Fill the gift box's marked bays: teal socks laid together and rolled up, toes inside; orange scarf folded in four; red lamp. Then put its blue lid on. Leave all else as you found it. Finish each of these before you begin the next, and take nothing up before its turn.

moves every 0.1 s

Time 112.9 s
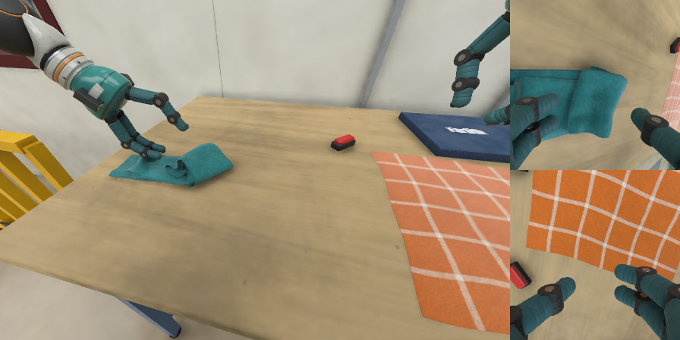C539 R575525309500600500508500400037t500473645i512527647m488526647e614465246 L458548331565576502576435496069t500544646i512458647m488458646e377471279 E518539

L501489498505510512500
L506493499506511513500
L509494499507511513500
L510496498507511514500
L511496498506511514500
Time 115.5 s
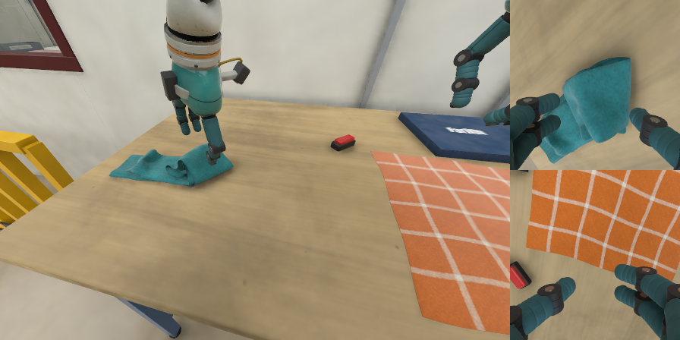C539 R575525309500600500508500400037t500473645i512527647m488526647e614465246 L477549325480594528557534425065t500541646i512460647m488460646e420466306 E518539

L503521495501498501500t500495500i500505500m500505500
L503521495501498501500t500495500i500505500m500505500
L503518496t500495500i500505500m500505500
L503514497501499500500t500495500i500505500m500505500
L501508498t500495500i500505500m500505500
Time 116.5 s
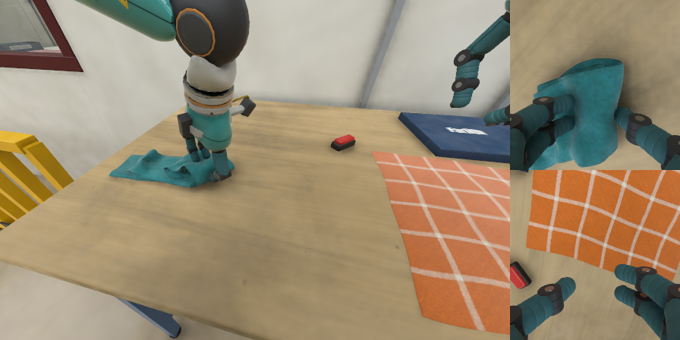C539 R575525309500600500508500400037t500473645i512527647m488526647e614465246 L479559322478593529558536427036t500526646i512474647m488474647e424474307 E518539

Lt500495500i500505500m500505500
Lt500495500i500505500m500505500
Lt500495500i500505500m500505500
Lt500495500i500505500m500505500
Lt500495500i500505500m500505500
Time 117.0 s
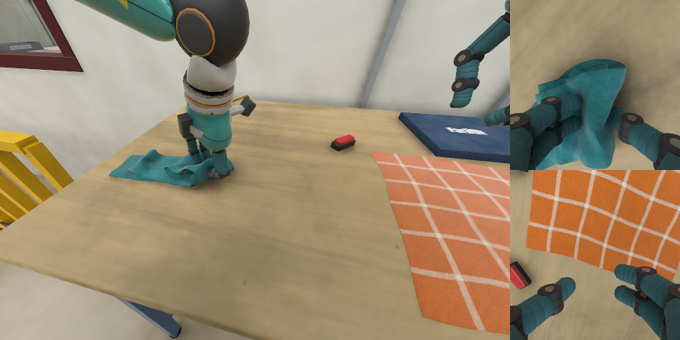C539 R575525309500600500508500400037t500473645i512527647m488526647e614465246 L479559322478593529558536427023t500520646i512480647m488480647e424474307 E518539

Lt500495500i500506500m500505500
Lt500495500i500506500m500505500
Lt500494500i500506500m500505500
Lt500494500i500506500m500506500
Lt500494499i500507499m500506499
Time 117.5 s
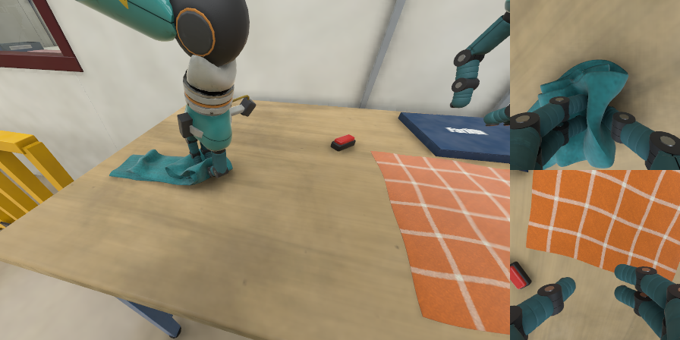C539 R575525309500600500508500400037t500473645i512527647m488526647e614465246 L479559322478593529558536427009t500512646i512487648m488487647e424474307 E518539

Lt500493499i500508499m500507499
L499499500499499500500t500498499i500508499m500507499
L496493501495496496500t500498499i500504499m500507499
L493487503491493492500i500503498m500508499
L490483504489492490500m500508498
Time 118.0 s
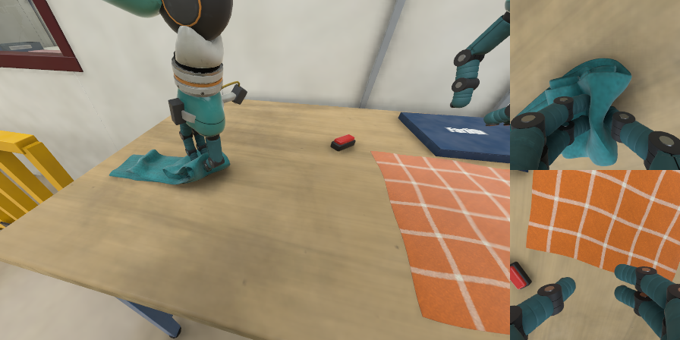C539 R575525309500600500508500400037t500473645i512527647m488526647e614465246 L477555323484597518566525429007t500514647i512489648m488490648e419472306 E518539

L490483504489491489500m500509498
L489484504489491489500m500509498
L488487503489491489500t500491497i500506498m500507497
L488490504491490488500t500486494i500510496m500510495
L488491504493489487500t500482492i500513495m500513494
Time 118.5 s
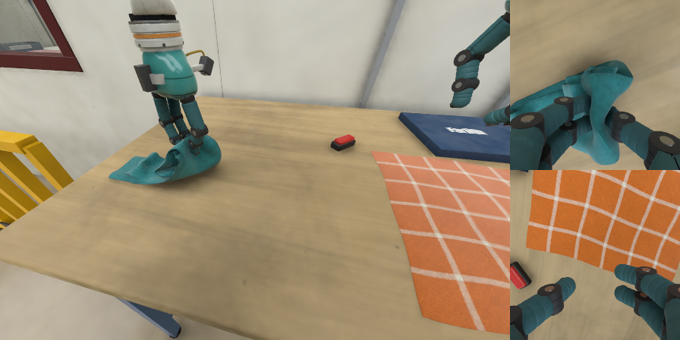C539 R575525309500600500508500400037t500473645i512527647m488526647e614465245 L471548325505600499580496441005t500514647i512490647m488493648e404468300 E518539

L487493503493489487500m500513494
L486494504493489488500
L486496504493489488500
L487496504493489487500
L486498504493489487500
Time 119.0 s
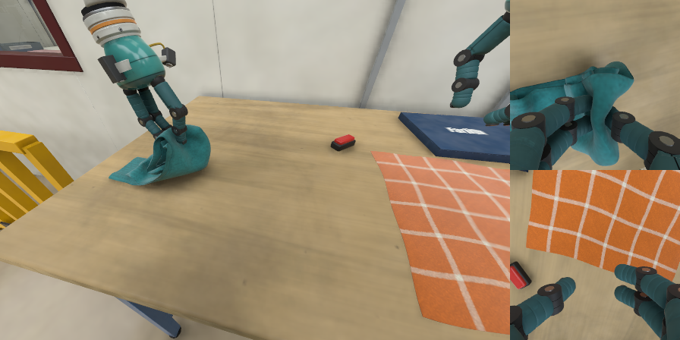C539 R575525309500600500508500400037t500473645i512527647m488526647e614465246 L464545326530595490587469461004t500513647i512491647m488493648e390467291 E518539

L486499503493489487500e483499486
L486501503493489487500
L485503503495488488500
L483506504497487488500
L482510504498487487500
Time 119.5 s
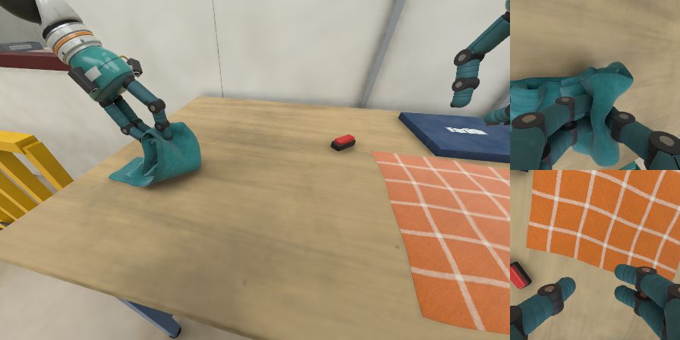C539 R575525309500600500508500400037t500473645i512527647m488526647e614465246 L457546328552585490583448482004t500513647i512491647m488493648e381468283 E518539

L483513504498487487500
L483515504498487488500
L484514503499488489500
L486512503499489491500
L492507501499494495500
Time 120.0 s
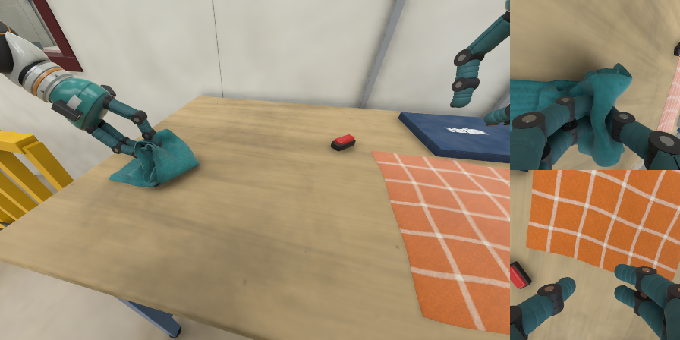C539 R575525309500600500508500400037t500473645i512527647m488526647e614465246 L448553330570571503571430503004t500513647i512491647m488493647e374472275 E518539

L498502500500498498500
hold
L500500500
hold
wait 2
L494501497
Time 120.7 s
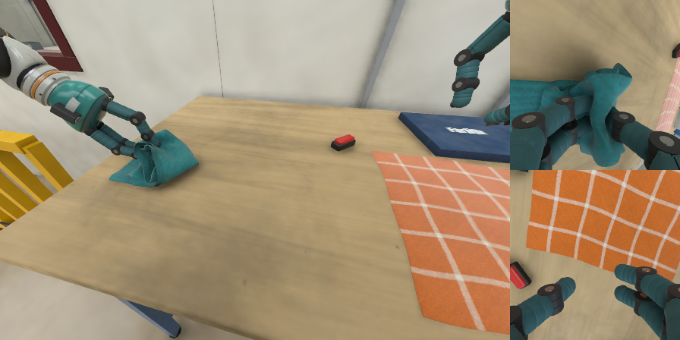C539 R575525309500600500508500400037t500473645i512527647m488526647e614465246 L448553330571571504571429503004t500513647i512491647m488493647e374473274 E518539

L489502495
L486504494
L487504495
L492502497
hold
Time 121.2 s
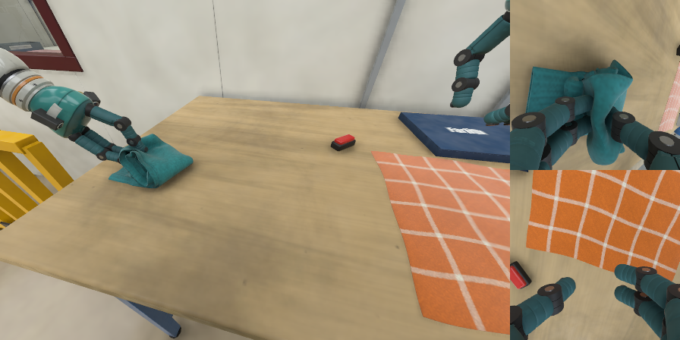C539 R575525309500600500508500400037t500473645i512527647m488526647e614465246 L442555328571571504571429503004t500513647i512491647m488493647e371472271 E518539

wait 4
L499499500t500491495i500503498m500504497
L499498500t500510499i500484501m500484500
L499498500t500527499i500470500m500473500
L498497500t500531499i500471500m500467499
L497495500500501501500t500521499i500478499m500476499
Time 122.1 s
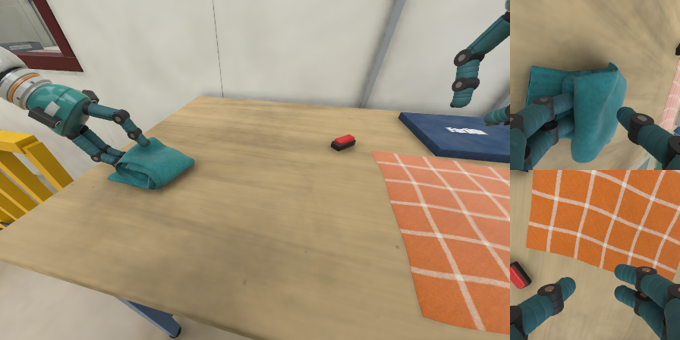C539 R575525309500600500508500400037t500473645i512527647m488526647e614465246 L441554328571571504571429503050t500536646i512468647m488470648e371471271 E518539

L493490499501502504500i500489499
L490486499502502507500
L495485499502504511500
L502487499502506514500
L509491499503506515500
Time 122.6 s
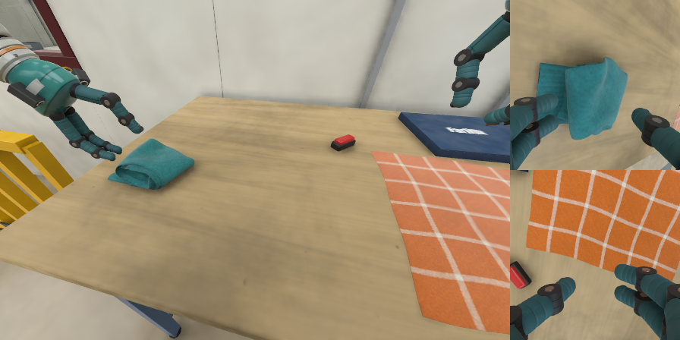C539 R575525309500600500508500400037t500473645i512527647m488526647e614465246 L439547327558581502581442496071t500544645i512457647m488457647e371464270 E518539

L513494499504506516500
L515495498504507516500
L515495499504507516500
L515497499504506517500
L515497499504506517500
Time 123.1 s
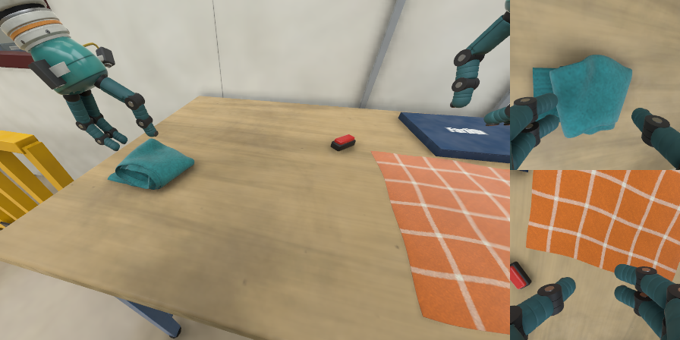C539 R575525309500600500508500400037t500473645i512527647m488526647e614465246 L446545326531595503594470482071t500544645i512457646m488457647e377463278 E518539

L516497498503506516500e519501522
L516499498503506516500
L516500499504507516500
L516501498504507516500
L516502497504506516500
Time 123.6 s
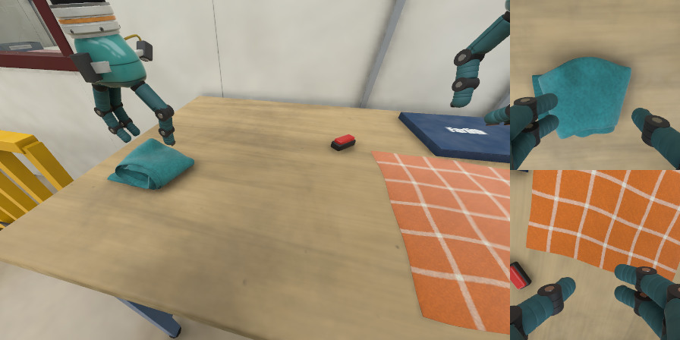C539 R575525309500600500508500400037t500473645i512527647m488526647e614465246 L454544326501600507595501469071t500544645i512457646m488457647e389465290 E518539

L516504497504506516500
L516505498503506516500
L516505498503506516500
L515504498504506515500
L512504497503505513500
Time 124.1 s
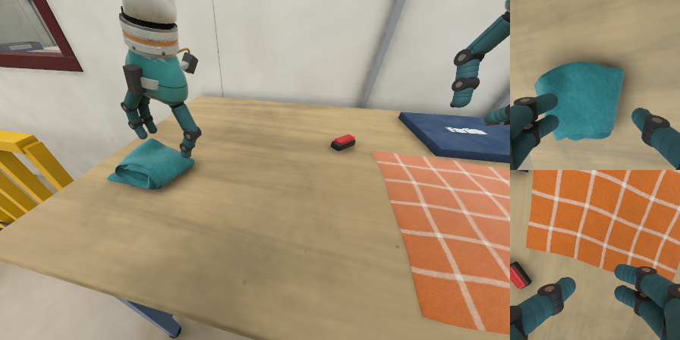C539 R575525309500600500508500400037t500473645i512527647m488526647e614465246 L462547325473595515586531460071t500544645i512457646m488457647e408470302 E518539

L507502498502503507500
hold
hold
hold
L500501500
hold
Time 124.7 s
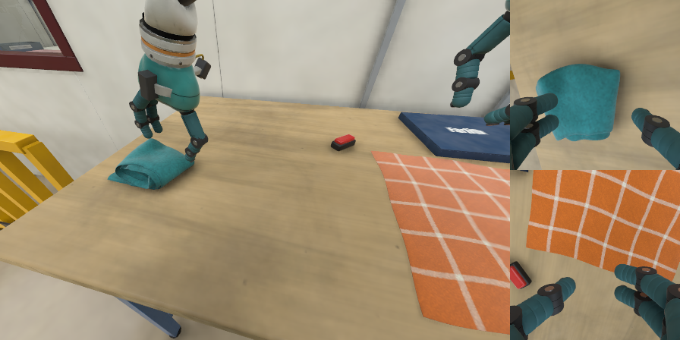C539 R575525309500600500508500400037t500473645i512527647m488526647e614465246 L463547324468593518583537458071t500544645i512457646m488457647e412471304 E518539

L500501500
hold
L500501500
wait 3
L497508498500501501500t500495500i500505500m500505500
L495516496500503501500
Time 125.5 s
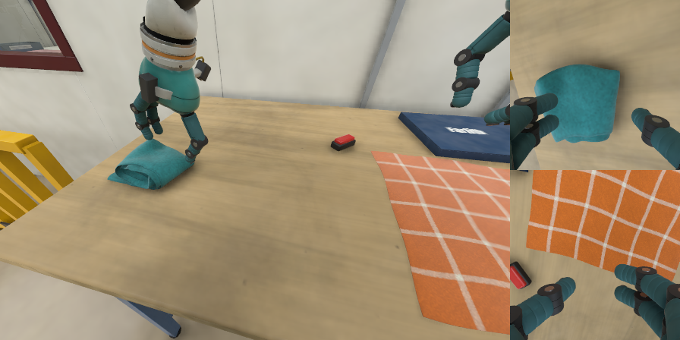C539 R575525309500600500508500400037t500473645i512527647m488526647e614465246 L463549324467593518583537458069t500543645i512457646m488458647e412471304 E518539

L494520495500503501500t500495500i500505500m500505500
L493520496500503501500t500495500i500505500m500505500
L494517497500503501500t500495500i500505500m500505500
L496513497501502501500t500495500i500505500m500505500
L498507498t500495500i500505500m500505500
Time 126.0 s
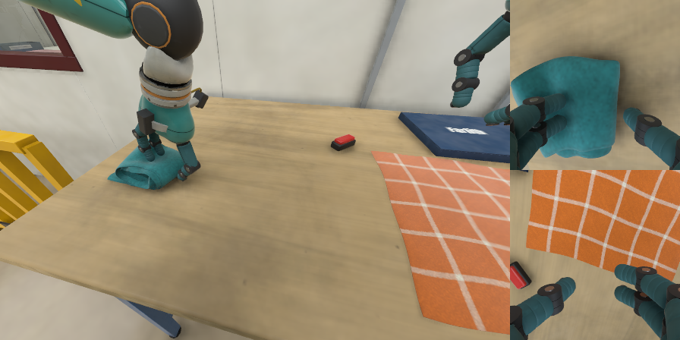C539 R575525309500600500508500400037t500473645i512527647m488526647e614465246 L460559322466592520579539453053t500535645i512465647m488465647e411476303 E518539

L499503499500501500500t500495500i500505500m500505500
Lt500495500i500505500m500505500
L500500500t500495500i500505500m500505500
Lt500495500i500505500m500505500
Lt500495500i500505500m500505500
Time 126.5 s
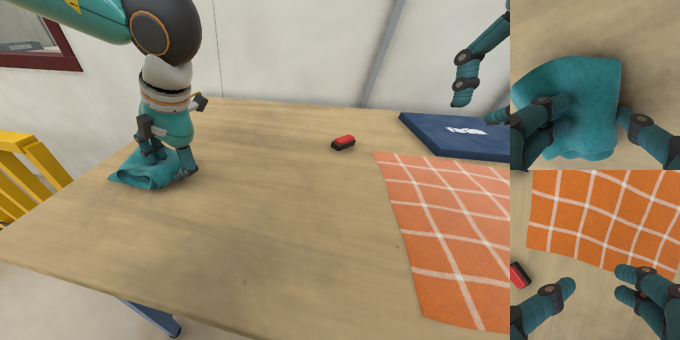C539 R575525309500600500508500400037t500473645i512527647m488526647e614465246 L460559322466592520579539453039t500528645i512472647m488472647e411477303 E518539

Lt500495500i500505500m500505500
Lt500495500i500505500m500505500
Lt500495500i500505500m500505500
Lt500495500i500505500m500505500
Lt500495500i500505500m500505500
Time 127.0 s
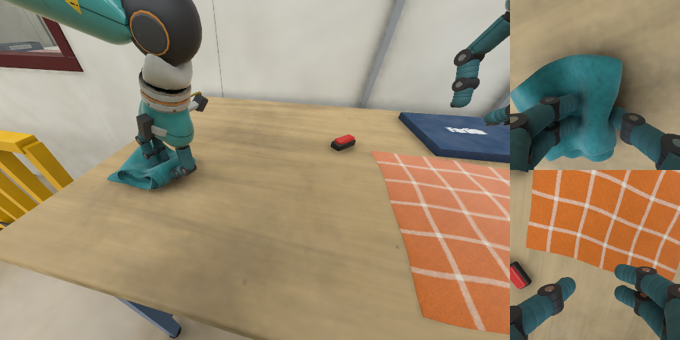C539 R575525309500600500508500400037t500473645i512527647m488526647e614465246 L460559322466592520579539453025t500520645i512479647m488478647e411477303 E518539

Lt500495500i500505500m500506500
Lt500495500i500505500m500506500
Lt500495500i500505500m500506500
Lt500495500i500506500m500506499
Lt500495500i500506500m500507499
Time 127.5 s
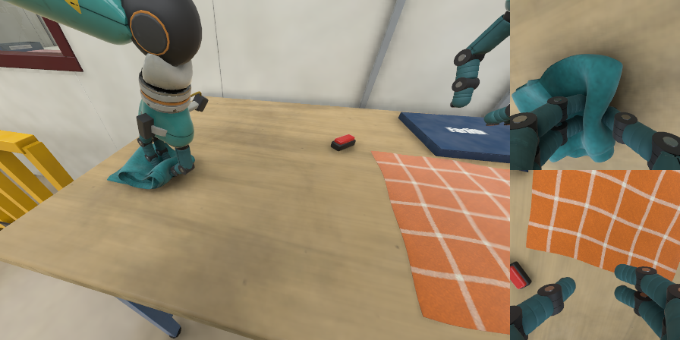C539 R575525309500600500508500400037t500473645i512527647m488526647e614465246 L460559322466592520579539453012t500514646i512486647m488485647e411477303 E518539

Lt500495500i500506500
Lt500494499i500507499m500506499
Lt500493499i500507499m500507499
Lt500498499i500508499
L500500500t500496498i500504498m500503498
Lt500490496i500508496m500507497
Lt500484494i500511495m500511496
Lt500482492i500514494m500513495
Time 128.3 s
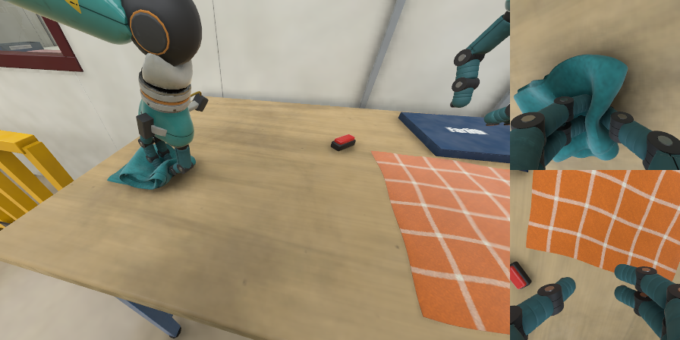C539 R575525309500600500508500400037t500473645i512527647m488526647e614465246 L460559322466592520579539453005t500511646i512490648m488488647e411477303 E518539

hold
L500500500
hold
L502498500499499499500t500484493
L508493499497497495500
L515487497495496491500
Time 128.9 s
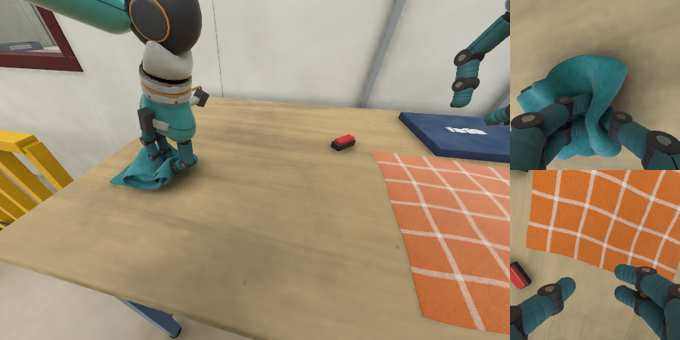C539 R575525309500600500508500400037t500473645i512527647m488526647e614465246 L461558321469593518581536454004t500511646i512490648m488489647e411476303 E518539

L518483496494494488500
L517482497493493487500
L507484499493493486500
L497487501494492485500
L487489502494492485500
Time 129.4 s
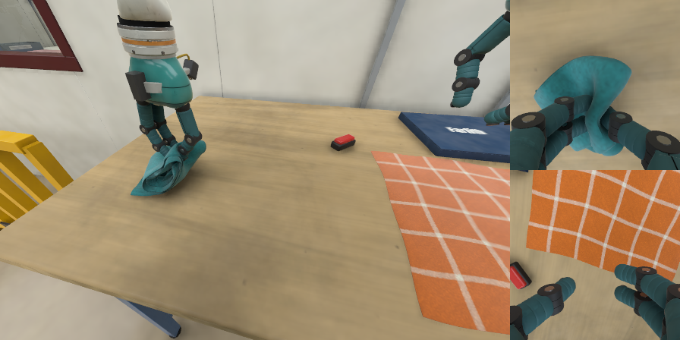C539 R575525309500600500508500400037t500473645i512527647m488526647e614465246 L467549320495600503593506464004t500511646i512491647m488489647e402472299 E518539

L481490504494492486500i500513495
L478491505495492486500
L477493505495492485500e469488476
L476495505496492485500
L475497505497492485500
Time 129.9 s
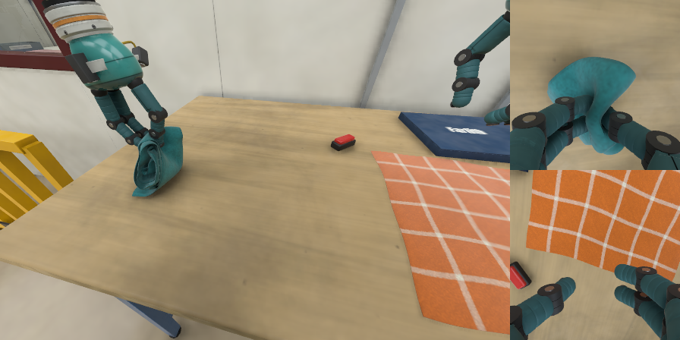C539 R575525309500600500508500400037t500473645i512527647m488526647e614465246 L456545322520598496595479478003t500511647i512491647m488490647e384466286 E518539

L474499504497492485500
L474501504497492485500
L474504505497491485500
L474507505498491485500
L474510505499492486500
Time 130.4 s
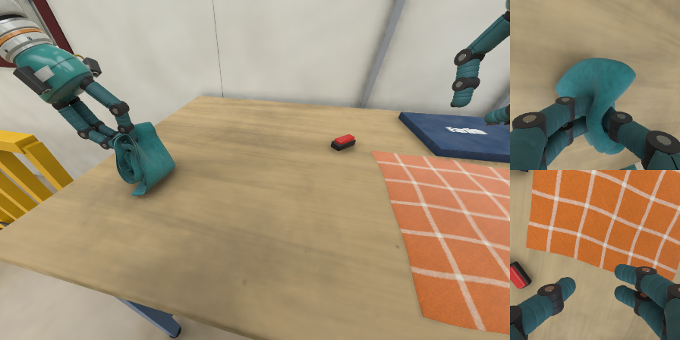C539 R575525309500600500508500400037t500473645i512527647m488526647e614465246 L441546325550587498586450496003t500511647i512491647m488490647e373463273 E518539

L473513504500493486500
L474516504500494486500
L475517504500494487500
L480515504500494489500
L485511503501495491500
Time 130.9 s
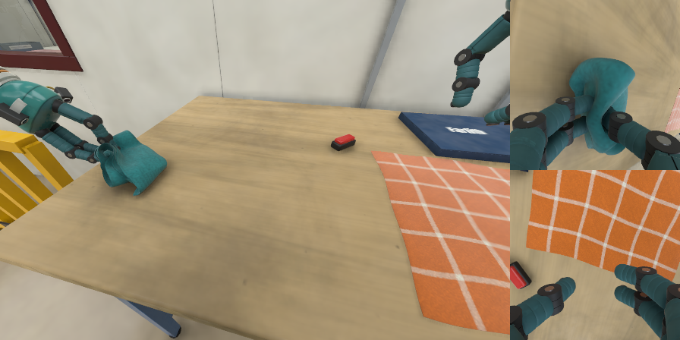C539 R575525309500600500508500400037t500473645i512527647m488526647e614465246 L428554327569573505572431505003t500511647i512492647m488490646e369468267 E518539

L492506501
hold
hold
hold
hold
L498503501
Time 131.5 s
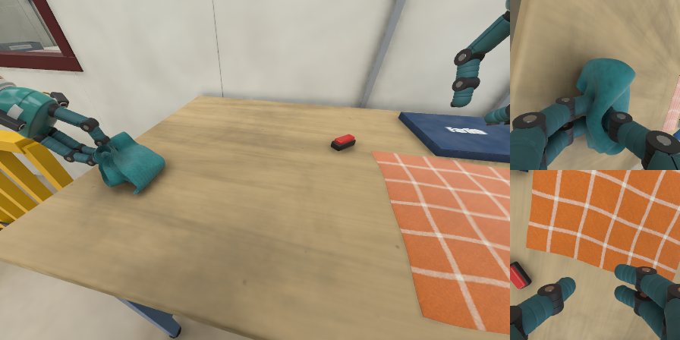C539 R575525309500600500508500400037t500473645i512527647m488526647e614465246 L427555327570571506571430505003t500511647i512492647m488490646e369469266 E518539

L495505501499500500500
L494506501
L495505500
L497503500
hold
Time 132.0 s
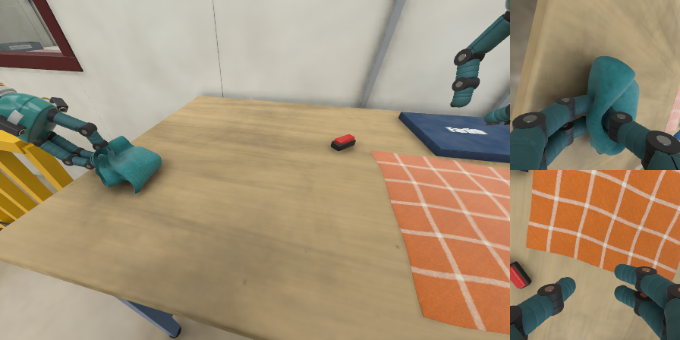C539 R575525309500600500508500400037t500473645i512527647m488526647e614465246 L424557328570571506571430506003t500511647i512492647m488490646e369471267 E518539

hold
E499499
E484497
E457493
E424488
E393483
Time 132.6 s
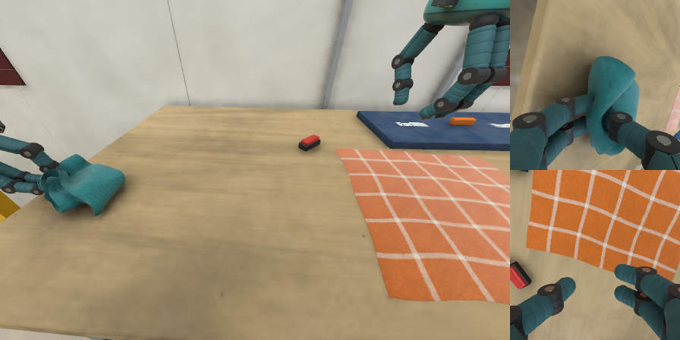C537 R557525323500600500529500404037t500473645i512527647m488526647e608466268 L405558309567571520568430520003t500511647i512492647m488490646e364472238 E506537

E371479
E359477
E360477
E374479
E400483
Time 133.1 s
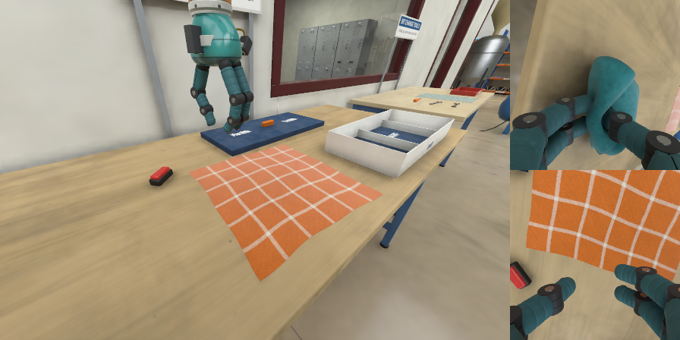C530 R480528334500600500586500448037t500473645i512527647m488526647e555468328 L377561223537571560537430561003t500511647i512492647m488490646e394475142 E464530

E434489
hold
hold
hold
hold
hold
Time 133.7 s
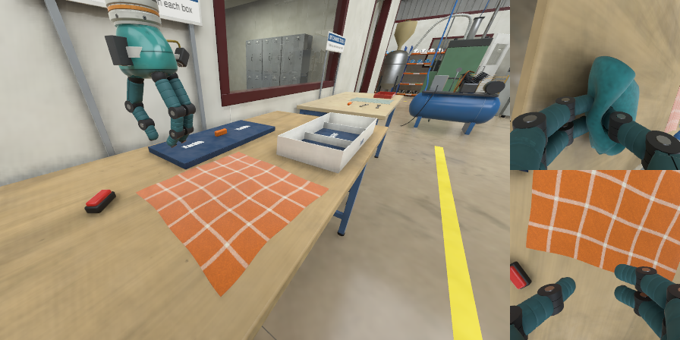C529 R463529329500600500593500464037t500473645i512527647m488526647e537469336 L380561201526571565526430566003t500511647i512492647m488490646e410475125 E454529

hold
R501500501
R505500506500502500500 L500499500t500492497i500504499m500503500
R511500513500504500500 Lt500522506i500475506m500475506
R518500521500507500500 L499498499t500555502i500451503m500451504
R523500528500510500500 L499498499t500557499i500443499m500452501
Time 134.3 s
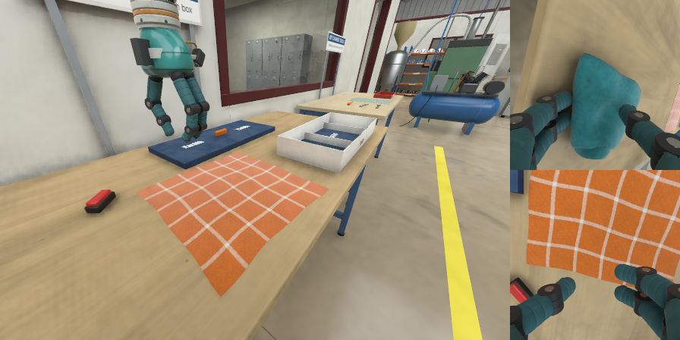C529 R469529336500600500590500456037t500473645i512527647m488526647e542469337 L380560202526571566526429566064t500546653i512465653m488465653e410475124 E454529

R527500532500511500500 L499497498t500540494i500461496m500462496
R529500534500512500500 L499501493t500519494i500458490m500458490
R529500535500512500500 L497498488i500458487m500458487
R528499536500512500500 L495494485i500458485m500458485
R528499535501512500500e522494500 L496491486496500501500i500463484m500463484
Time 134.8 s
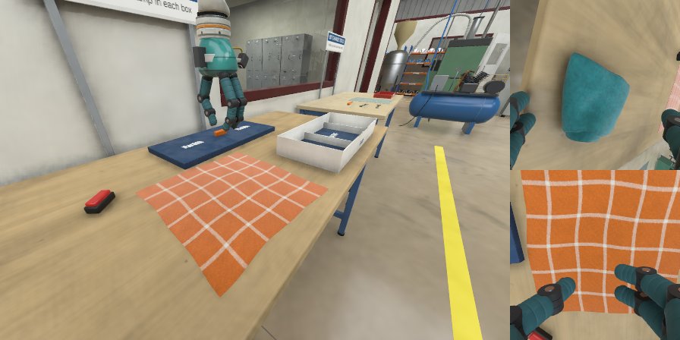C529 R485529356500600499577500437037t500473645i512527647m488526647e557468338 L378555198525572565526430567126t500574646i512420644m488426646e411471123 E454529

R529498535501512500500 L497487490492500502500i500479490m500471486
R531497536500512500500 L498480497488501504500i500507504m500501501
R531500537500512500500 L501481500484502504500i500516508m500515508
R530501536500512500500 L501482501483501505500t500499500i500516507m500518509
R529500535500512500500 L499484499483501505500t500499500i500509504
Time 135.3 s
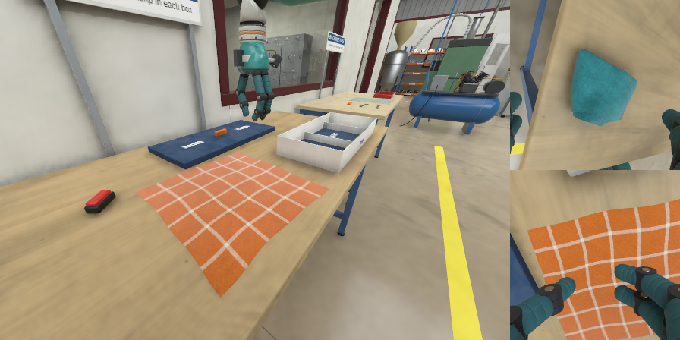C529 R500529374499600499562500422037t500473645i512527647m488526647e566467338 L378546196521586546531450581126t500575645i512423645m488421644e413461123 E454529

R526500531501511500500 L497485495485501505500
R521500525501509500500 L495487489487500505500m500502501
R515500517500506499500 L491491476491500503500
R509500511500503499500 L487495463494501502500
R503500505 L484497455495501502500
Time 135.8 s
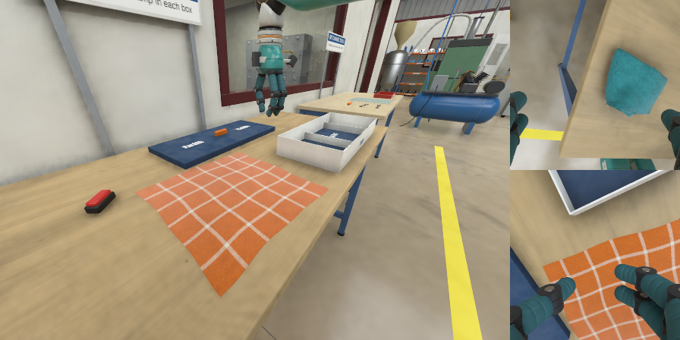C529 R511528386500600500550500414037t500473645i512527647m488526647e568468338 L373540183514596525535471589126t500574645i512427647m488426646e415456122 E454529

R501500501501501500500 L483497453495501503500
L483497452495501503500
R500500500500500500500 L483498452496500503500
Re499496500 L483498452496500503500
L483498452495501503500
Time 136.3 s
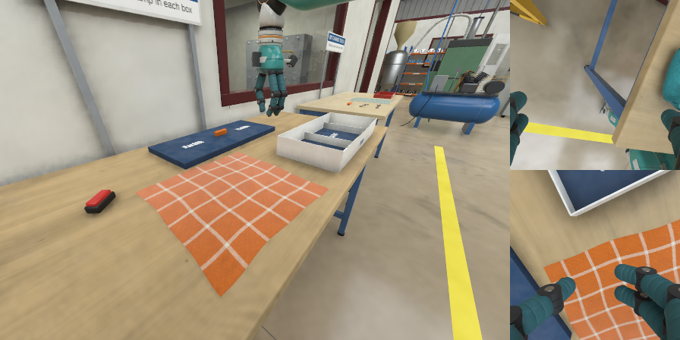C529 R511528387500600500550500413037t500473645i512527647m488526647e568467338 L364538156509598517538481591126t500574645i512427647m488427646e420450118 E454529

L482498452495501503500
L483498452495500502500
L483497452495500503500
L483498452495501503500
L482498452494501503500
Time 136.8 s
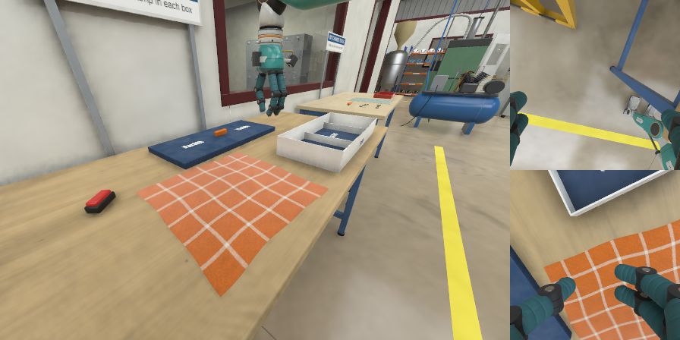C529 R511528387500600500550500413037t500473645i512527647m488526647e568467338 L354537128504600508540491591126t500574645i512427647m488427646e421450118 E454529

L483498453494501503500
L485498456495500503500
L486498462496500503500
L489499472
L494500482498500501500
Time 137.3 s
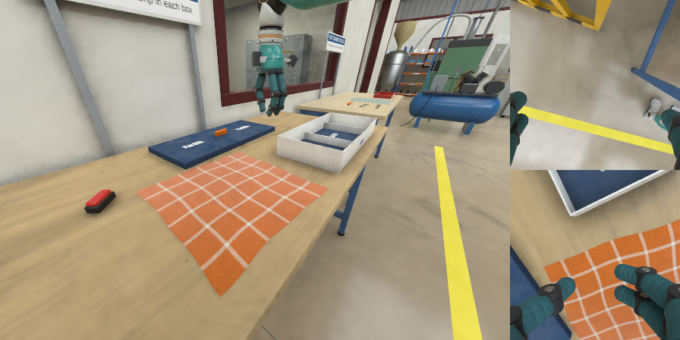C529 R511528387500600500550500413037t500473645i512527647m488526647e568467338 L347536109500600502540498591126t500574645i512427647m488427646e418456119 E454529

L497500491
hold
hold
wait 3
R500501499
hold
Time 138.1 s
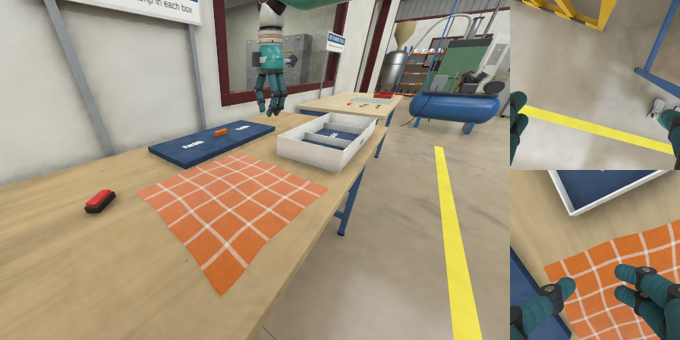C529 R511528386500600500550500413037t500473645i512527647m488526647e568467338 L347536107500600500540500592126t500574645i512427647m488427646e417456119 E454529

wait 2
B501499500
B501497500
B502494499
B504490498
B505487498
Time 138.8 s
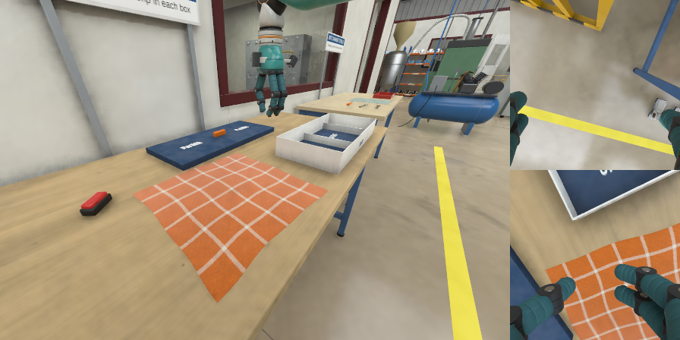C529 R511528386500600500550500413037t500473645i512527647m488526647e568467338 L347536107500600500540500592126t500574645i512427647m488427646e417457119 E454529

B506483498
B507480498
B508478497
B509476497
B510473496
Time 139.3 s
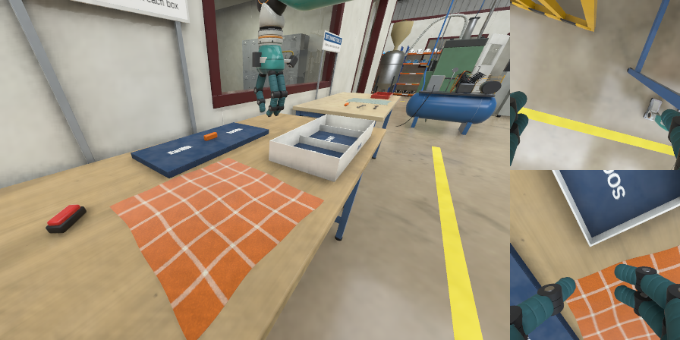C529 R511528386500600500550500413037t500473645i512527647m488526647e568467338 L347536107500600500540500592126t500574645i512427647m488427646e417457119 E454529

B511470496
B512468496
B513467496
B513465495
B513464495
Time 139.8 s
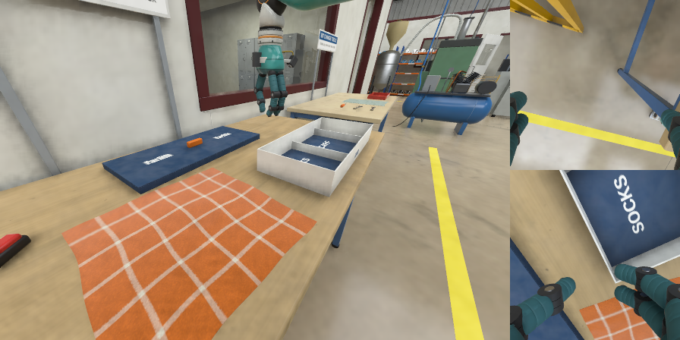C529 R511528386500600500550500413037t500473645i512527647m488526647e569467340 L347536107500600500540500592126t500574645i512427647m488427646e418457121 E454529

B514463495
B514462495
B514462495
B514462495
R500500500 B514462495
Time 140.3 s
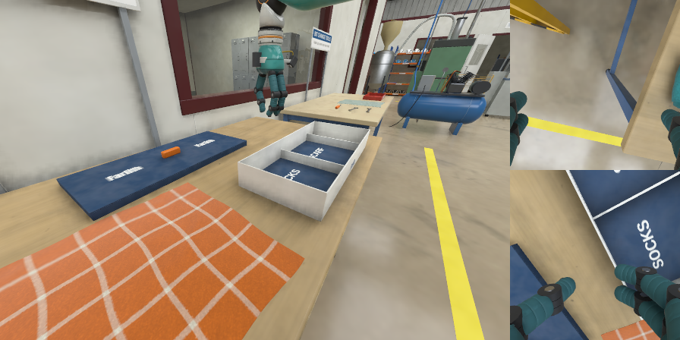C529 R511529386500600500550500413037t500473645i512527647m488526647e568467338 L347536107500600500540500592126t500574645i512427647m488427646e417456119 E454529

B514462495
B514463495
B513465495
B512466496
B512468496
